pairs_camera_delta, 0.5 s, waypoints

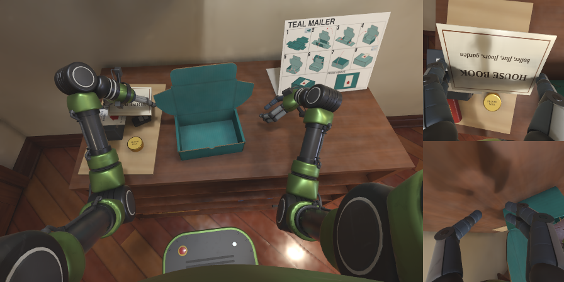R 216 -115 817, -61 28 74, -35 75 -57, 40, tips 0 -29 146, 12 28 147, -12 28 147. L -294 -132 749, -12 10 99, 99 0 12, 126, tips 0 83 140, 12 -81 142, -12 -81 143. Base. Camera 715, 0 -49 -87

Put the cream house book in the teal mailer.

R: grip=-1 thumb thumb_x=+0 thumb_y=+1 thumb_z=+0 index index_x=+0 index_y=+0 index_z=+0 middle middle_x=+0 middle_y=+0 middle_z=+0 | L: position x=+24 y=+95 z=-54 rotation rx=+4.5 ry=-1.7 rz=-1.8 thumb thumb_x=+0 thumb_y=-23 thumb_z=+8 index index_x=+0 index_y=+19 index_z=+7 middle middle_x=+0 middle_y=+19 middle_z=+7 | base forward=+0 left=+0 turn_left=+0.0
